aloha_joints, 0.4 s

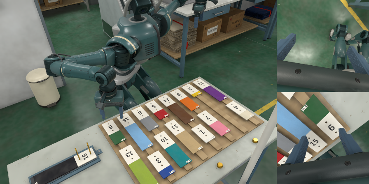R joints 80 129 -67 126 -77 98 -119, 169 -506 914, 0 -2 -100, -88 -48 1, 66. L joints 171 83 -133 125 -61 115 -135, 273 359 1014, 0 1 -100, 1 -100 -1, 110. Torso joints 262. Base. Camera 609 -1002 1570, -40 66 -63, 88 48 -6
[2.977, 1.453, -2.324, 2.185, -1.070, 2.012, -2.348, 1.00, 1.390, 2.253, -1.177, 2.207, -1.345, 1.708, -2.085, 0.60, 0.262, 0.000, 0.000, 0.000]

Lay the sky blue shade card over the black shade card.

[2.977, 1.455, -2.324, 2.187, -1.071, 2.013, -2.348, 1.00, 1.401, 2.204, -1.255, 2.400, -1.380, 1.615, -2.251, 0.60, 0.263, 0.000, 0.000, 0.000]
